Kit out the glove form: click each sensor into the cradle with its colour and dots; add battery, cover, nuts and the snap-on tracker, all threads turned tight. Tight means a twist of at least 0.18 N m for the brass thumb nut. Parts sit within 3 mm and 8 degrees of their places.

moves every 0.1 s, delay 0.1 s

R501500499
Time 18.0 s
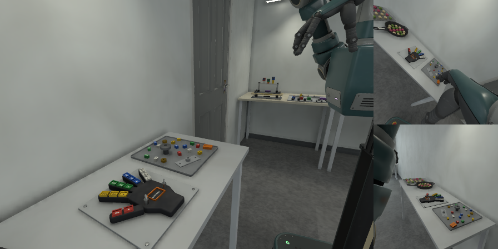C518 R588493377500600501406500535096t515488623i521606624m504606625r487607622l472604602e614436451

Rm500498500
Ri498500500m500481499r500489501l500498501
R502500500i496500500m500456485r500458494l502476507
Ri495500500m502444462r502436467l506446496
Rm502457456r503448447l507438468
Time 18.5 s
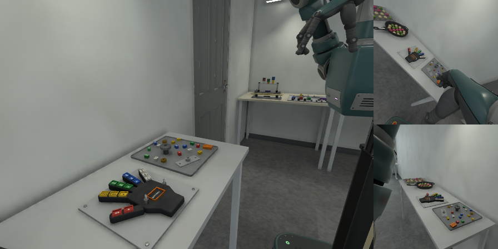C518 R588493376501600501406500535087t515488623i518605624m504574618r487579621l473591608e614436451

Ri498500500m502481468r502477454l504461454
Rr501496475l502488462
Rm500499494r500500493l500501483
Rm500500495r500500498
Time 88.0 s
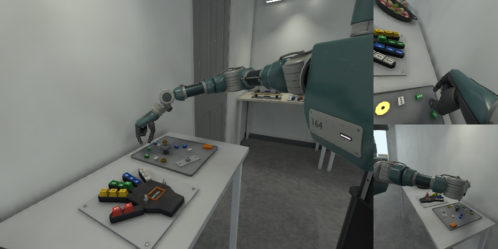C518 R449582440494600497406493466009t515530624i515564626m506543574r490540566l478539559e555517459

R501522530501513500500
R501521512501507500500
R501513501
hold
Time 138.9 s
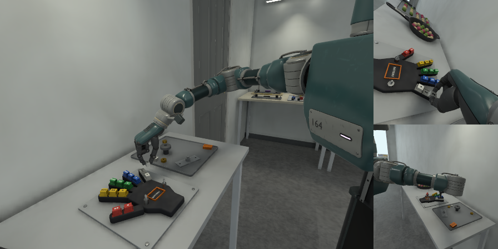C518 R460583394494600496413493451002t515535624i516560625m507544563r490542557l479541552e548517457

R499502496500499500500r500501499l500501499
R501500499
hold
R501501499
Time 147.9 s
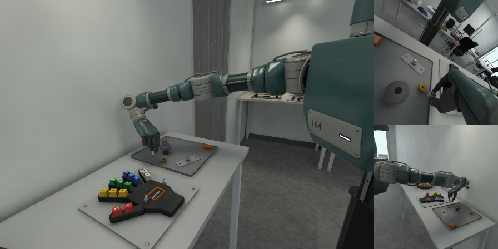C518 R461584424506600495563493422002t515534624i516558626m507545563r490542557l478541552e517521433

R496491479500539500500
R496494477499539500500e529499525
R496497476499538501500e532495524
R496498476499538501500
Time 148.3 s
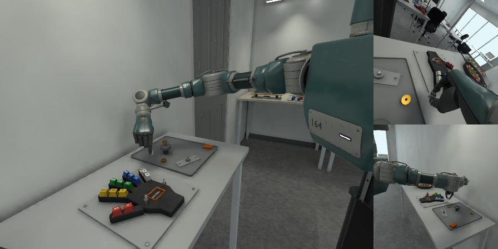C518 R459581417503600494518493402002t515534624i516558626m507545563r490542556l478542551e530519446

R496499477499539501500
R496501478500539501500
R496501479500538501500
R496501481500535501500
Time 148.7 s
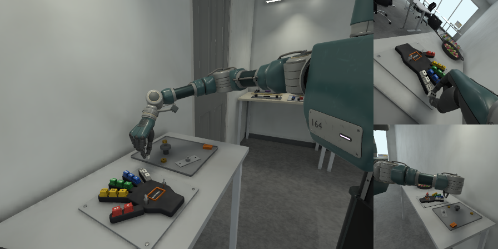C518 R457581406498600494455493411002t515534624i516558626m507545563r490542556l478542551e542517454

R497502484500532500500e509490505
R498503486500527500500e502489502
R499502487499521501500
R500504490499514501500
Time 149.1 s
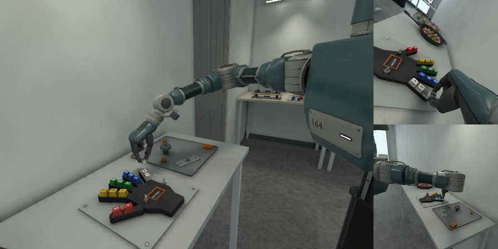C518 R455582401496600496424494435002t515534624i516558626m507545563r490542556l478542551e545513456

R500505494500508500500
R500505496500504500500
hold
hold
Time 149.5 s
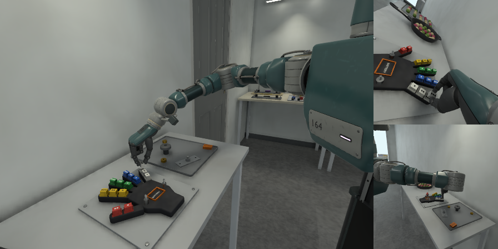C518 R455584398494600496415493447002t515534624i516558626m507545563r490542556l478542551e545513456

hold
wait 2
R500500500
hold
hold
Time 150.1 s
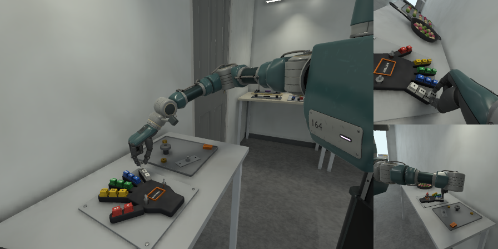C518 R454584398494600496416493447002t515534624i516558626m507545563r490542556l478542551e545513455

hold
R501505498500502500500
R501511498500503500500
R501512499
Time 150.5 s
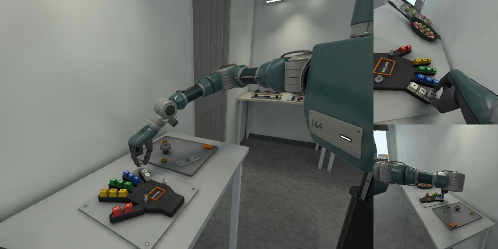C518 R454586398494600496415493448002t515534624i516558626m507545563r490542556l478542551e544513455

R501508499
R502504499
hold
hold
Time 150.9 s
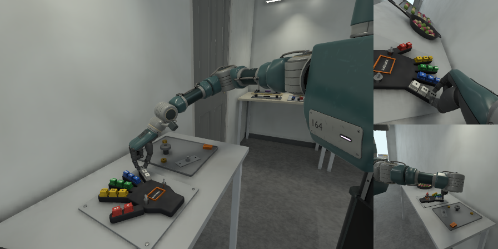C518 R454589398494600496414492449002t515534624i516558626m507545563r490542556l478542551e544515455

Rt502513496i502487496
R502503499t503523491i504477490m500500501r500500501l500499501
R502505500t505533484i507468483
R503507500i506467482r500501500
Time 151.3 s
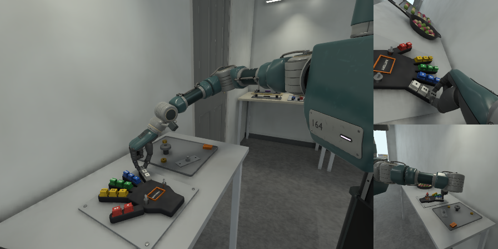C518 R454589398494600496414492449001t515535624i517558626m507545563r490542556l478541551e544515455

R504510500t504533484i505467482l500501500
R504512500t505532484m500500499
R504515501
R504517501
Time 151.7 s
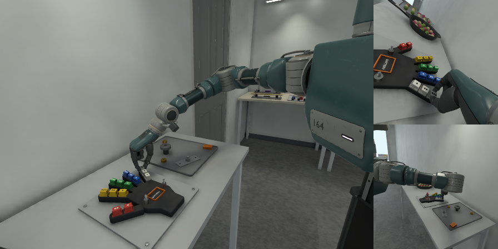C518 R454589398493600495414491449000t514536623i516558626m507545564r490543556l478542551e544515455

R505519502
R505520502
R505520502
R504519502
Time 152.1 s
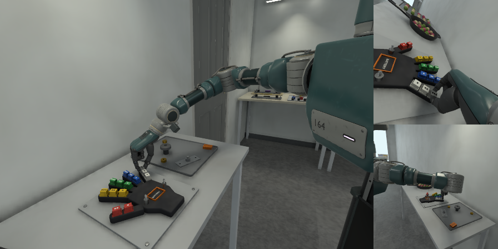C518 R455590398491599495414490449000t514537623i516559626m507545563r490543556l478542551e544516455

R503514501
R502508500t504524490i505473488
R501504499t501508497i501490497
R501501499t500500499i500501500
R501501499t500499500i500502500
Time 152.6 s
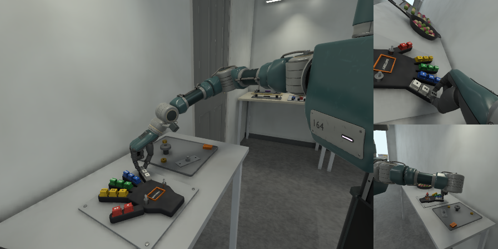C518 R454589398493600495414492449001t514536623i516559626m507545563r490543556l478542551e544515455

Rt500499500i500502500
Rt500499500i500502500
Rt500498500i500504500
Rt500497500
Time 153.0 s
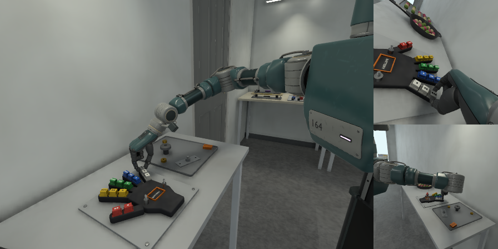C518 R454590398494600496414493449004t514534623i516562626m507545563r490543556l478542551e544515455

hold
R501494499m500499505r500498503l501498503
R501485499t501499501m500499504r500499503l500499503
R502477498t501499501i499499500m500499507r500498507l501498505
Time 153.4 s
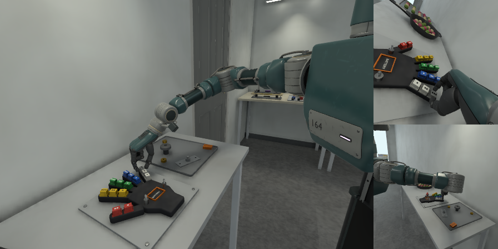C518 R454590398494600496414493449009t514531623i516565626m507545563r490543556l478542551e544515455

R502472498t501499501m500500503r500500504l500500503e503489502
R501477499r500500504l500500503
R501488499m500500502r500500502l500500502
R501498499r500500502
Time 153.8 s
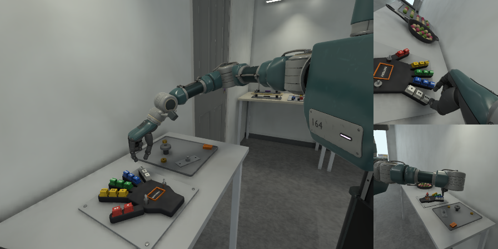C518 R454579398494600496414492449009t515530624i515564626m507544569r490541563l478540557e546511456

hold
Rm499500502r500499501l501500501
Rt500498500i500502500m499500502
Rt500490502i500512502m499500512
Rt500475502i503526502m499513536r500500501
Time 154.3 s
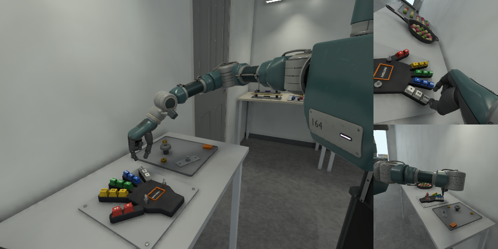C518 R454579398494600496414493449009t515530624i515564626m506543572r490541565l478540558e546511456

Rt500465500i507535499m498543550l500499500
Rt500468497i507528496m499558540l500499501
Ri506517496m501545519
Rm502527502
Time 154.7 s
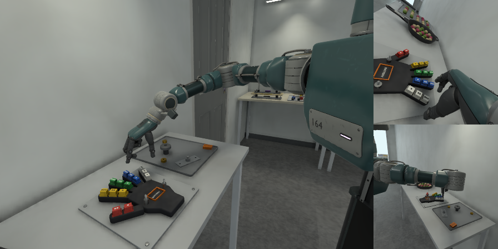C518 R454579398494600496414493449077t515496625i521599626m504578623r490540566l479539559e546511456

Rm502512499
hold
R503499501500502500500t500505501i500495500m500493500
R508499504500505500500t500511501i500489500m500488500
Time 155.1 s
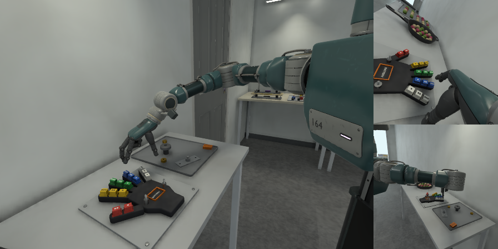C518 R454579398494600496414493449096t515488623i523604625m506606625r490541566l479539560e546511456

R513500508500509500500t500514501m500488500
R519500513500515500500t500513500i501494499m500489500
R525501518501522499500t500512500i501494499m500488500
R530501522501529499500t500512500i500489500m500488500
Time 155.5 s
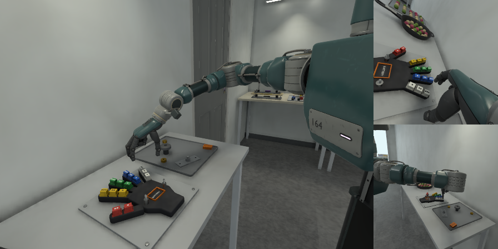C518 R459579402494600496408493462075t515502624i523592625m506592625r490541566l479539560e552511459

R532501524500534500500t500511500i500489500m500489500
R533500525500538500500t500504500i500490500m500495500
R534501526500540499500t500503500i500495500m500496500
R534501526500540499500t500499500i500499500m500499500
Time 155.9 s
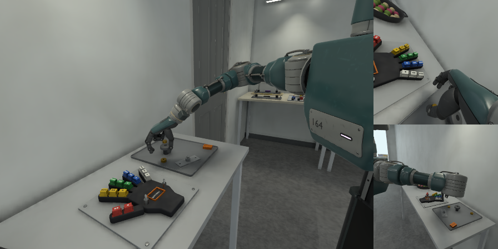C518 R471579412493600500400493502052t515514624i524582626m506580625r490541566l479539560e564511462

R534501526500540499500t501509499i499497500m500494499r500500499l500500499
R534501527500541499500t500501500i500499500m500499500r500499500l501500500
R534502527500541499500t500507499i500495499m500496499l500500499
R534502526500540499500t500498500i501500500m500502500r500500501l500500501
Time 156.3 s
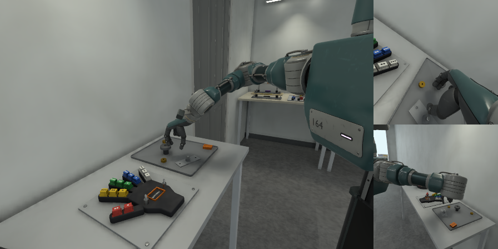C518 R487579425495600503423494564042t515519624i523577626m506575625r490540566l479539559e569511463

R535502526499540498500i500501500
R535501527499541498500
R535502527499541498500
R534502527499540499500
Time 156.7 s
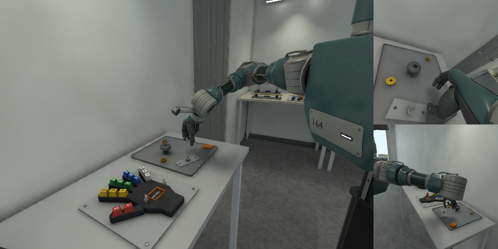C518 R499580436497600504465495594044t515518624i524576625m506576625r490540567l478539560e571511463

R534503527499538499500
R534506525499535499500
R530511522500529499500
R523515518500522499500
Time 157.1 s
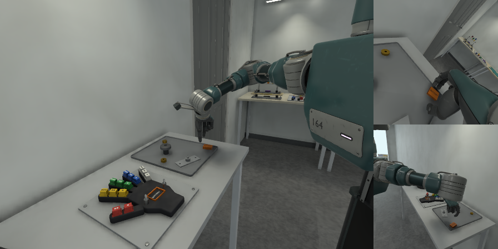C518 R515582450501600504528496596045t515517624i524577625m506577625r490540567l478539560e576510464

R515518511500515499500
R508517505500509499500
R503512501500504500500
R501505499
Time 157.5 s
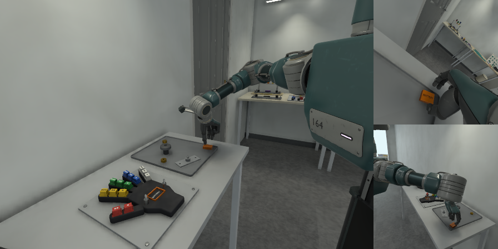C518 R522589456503600504550496586045t515517624i524577625m506577625r490540567l478539560e577510464

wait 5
R500499499
hold
hold
hold
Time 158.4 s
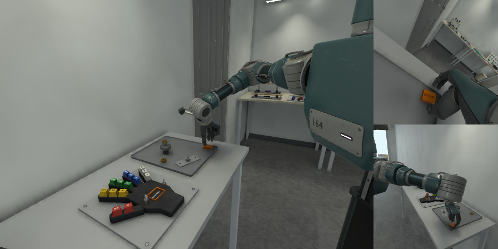C518 R522590456502600503551496586045t515517624i524577625m506577625r490540567l478539560e577510464

R502506499
R502512500
R501511500
R501506499
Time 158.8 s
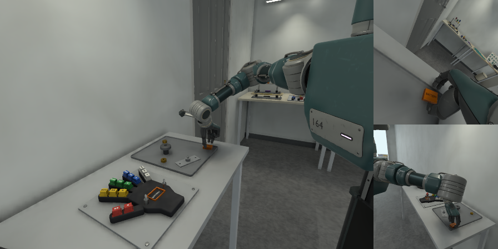C518 R522594456502600503551496586045t515517624i524577625m506577625r490540567l478539560e576511464

R500502497
R499500495
R498499494
R497499493
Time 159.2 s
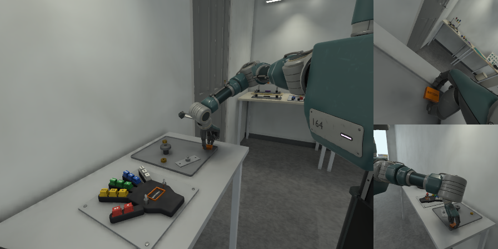C518 R522595455502600503551496586045t515517624i524577625m506577625r490540567l478539560e575512464

R497499493
R497499493
R497499493
R498499494
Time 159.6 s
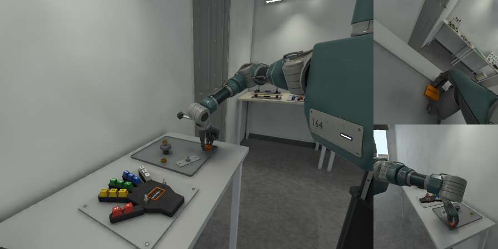C518 R520595452502600503551496586045t515517624i524577625m506577625r490540567l478539560e572513463

hold
hold
R501500499
hold
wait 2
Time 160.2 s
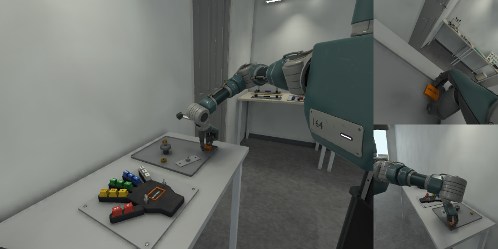C518 R520595451502600503551496586045t515517624i524577625m506577625r490540567l478539560e571513463

hold
hold
R501500499
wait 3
R502498500
R502496500
R502493501
R502492501500499500500t500503500i500497500m500498500
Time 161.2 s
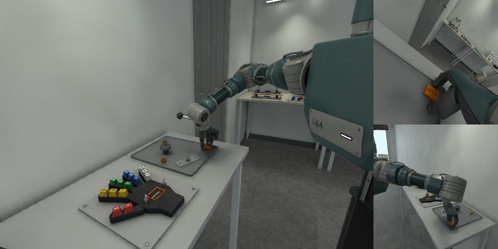C518 R520594452502600503551496586045t515517624i524577625m506577625r490540567l478539560e572513463

R502493500500489500500t500504500i500498500m500499500r500500499l500500499
R501495499500480500500t501515498i500493499m500494499r500500497l501500498
R501497499500484500500t499500500i500499500m500500501r500500499l501500500
Rt500511498i500494499m500494499r500500499l500500499
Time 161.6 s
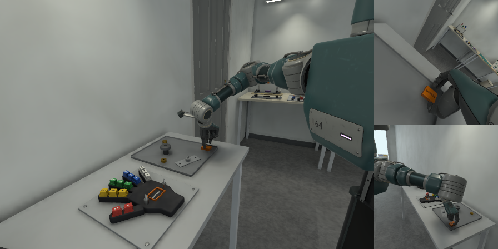C518 R520592452502600503538496593037t515522624i524574625m506575625r490540566l479539559e576511464

Rt499494501i500501501m500500501r500500501l500500501
hold
R501500499500502500500
R501501502500511500500i500501500
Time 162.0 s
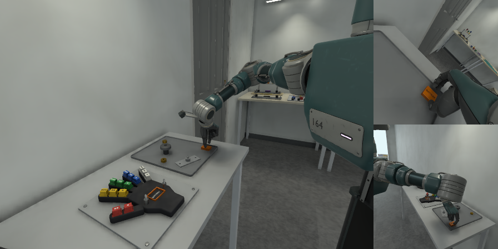C518 R520591452502600503533496594034t515524624i524572626m506572625r490540565l479539559e577511464

R501503504500520500500
R500507502500515500500
R501510500500506500500t500503500i500496500m500497500
R501509499t500505500i500494500m500495500
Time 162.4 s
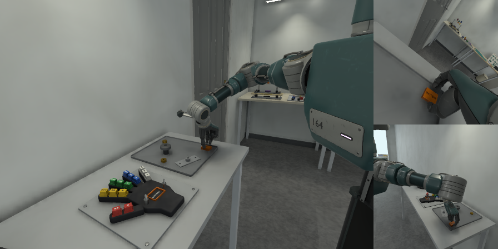C518 R520593453503600503550496586037t515521624i524573626m506573626r490540566l479539560e573512463

R501505499m500494500
Rt500504500i500494500m500494500
R501500499t500499500i500494500m500494500
Rt501503499i500498499m500498499
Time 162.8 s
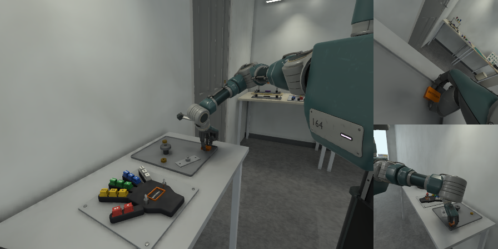C518 R520596453503600503551496586028t515525624i524568626m506568626r490540566l479539560e572513463

Rt501510498i499496499m500496498r500500498l500500498
R501498499t502518496i499494498m500495497r500500497
R501489499t502518496i499493498m499493497l501500497
R500478498500499501500t501518495i499491497m499492497r500500497l501501497
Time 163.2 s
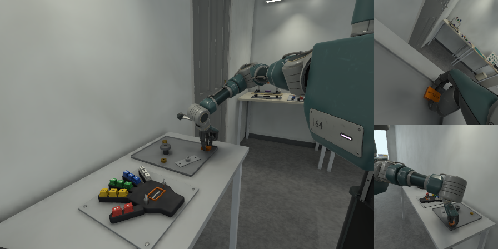C518 R520595453503600503551496586025t515526624i524566626m507567625r490540564l479539558e572513463

R497465491500496500500i499490497m499491497r500500497
R492457481500491500500l500500498
R482467465500484500500r500500497l500500498
R474483451501478500500
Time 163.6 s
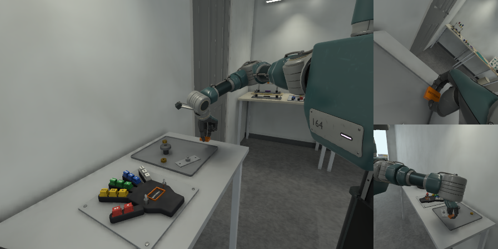C518 R518580448502600503543497590025t515526624i524566625m506566625r491540561l479540555e575511464

R470494443501472500500r500501497l500501498e457511492
R469498442500469500500e457510490
R470499443500467500500e458510487
R471500443500467500500r499501499l500501498e458509484
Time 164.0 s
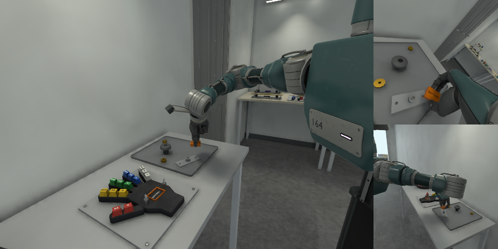C518 R504578424501600504502496600025t515526624i524566625m506566625r491541558l479541553e558515460

R471499443499467500500
R470499442499467500500
R470499442500468501500r500501499
R470500443500468501500
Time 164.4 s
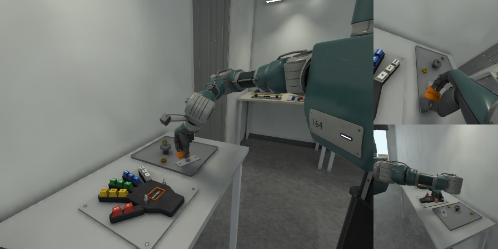C518 R491578400499600503454497589025t515526624i524566625m506566625r490542557l478541551e539519452

R471500444499469500500e469501476
R471500444499472500500e469497475
R472503447499479501500
R476509454500485501500
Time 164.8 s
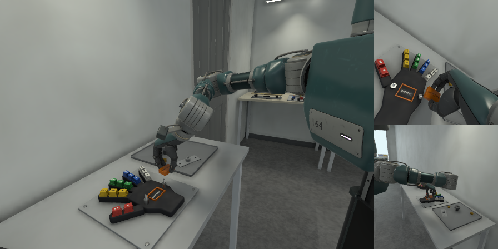C518 R479578376498600502421497561025t515526624i524566625m506566625r490542556l478542551e524520440

R485516471500492501500
R494519487499497500500
R499514498
hold
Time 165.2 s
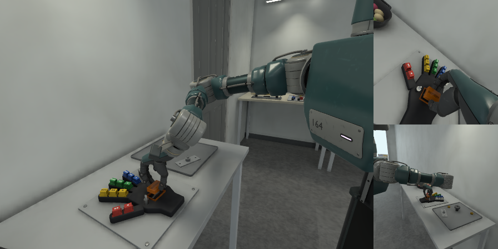C518 R473585365498600502414497552025t515526624i524566625m506566625r490542556l478541551e516524431

R501500500
hold
R501500499
R500504499
R499508500
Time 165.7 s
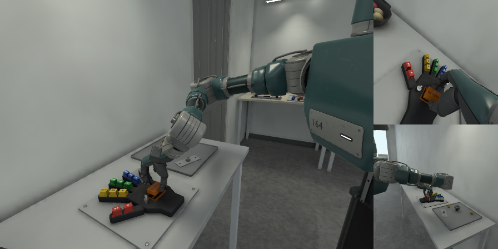C518 R473586365497600501415497552025t515526624i524566625m506566625r490542556l478541551e516525431

R500508499
R501506499e500500500
R501505499e500499501
R501504499
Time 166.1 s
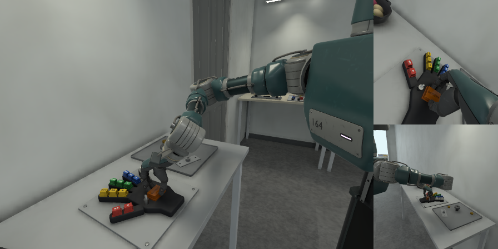C518 R472589365498600501415497552025t515526624i524566625m506566625r490542556l478541551e516526431

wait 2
Rt501509498i499495499m500496499
Rt500500501i500499500m500499500
Rt500499500i500501500m500501500
R501501499t500499500i500502500m500502500
Rt500498500i500503500m500503500
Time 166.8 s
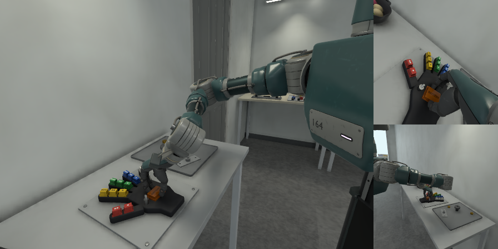C518 R472590365497600502415497552027t514524625i524567626m506567625r490542556l478541551e516526431

Rt500497500i500503500m500503500
Rt500495500i500505500m500505500r500500503l500500502
Rt501494500r500499504l500499503
Rr500497504l501498506
Rr500499505
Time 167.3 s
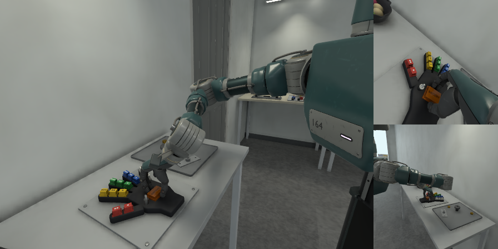C518 R472590365498600501415497552037t514520624i524572626m506573625r490542558l478541553e516526431

R501499499l500500503
Rr500500504l500500502
R501498499t500501500r500500502l500500502
Rt500502500r500500502
